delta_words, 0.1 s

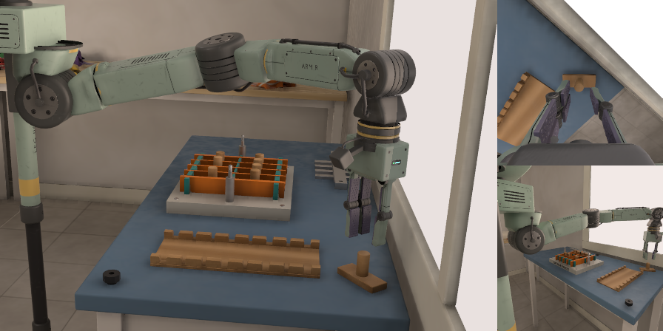R 203 377 926, 0 100 0, 56 0 -83, 35. Base. Camera 468, 1 29 96, 100 -4 0

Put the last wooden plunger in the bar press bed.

R left 2 down 2 tipaway 0 B500500500
